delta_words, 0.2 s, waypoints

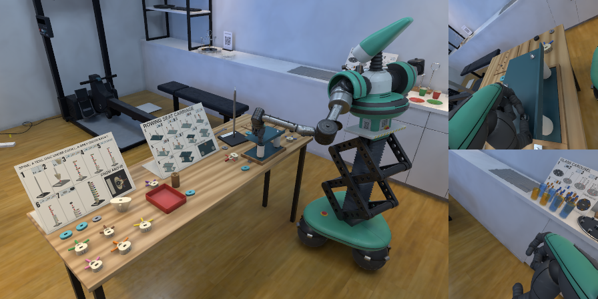R 884 770 2270, -32 94 13, 36 -1 93, 34, tips 16 13 110, 15 80 110, 6 44 74, -10 40 66, -21 39 60. L 207 817 1538, 0 100 0, -21 0 -98, 2, tips 17 -35 107, 18 -60 108, 6 -43 74, -10 -40 66, -21 -39 59. Base. Camera 940, 0 49 87, 100 -1 0

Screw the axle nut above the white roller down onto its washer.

R left 1 open 1t500500500i500500500m500500500r500500499l500500499 L away 2 cw 23 close 2t502487492i502514491m500500497r500500497l500500498 B500500500
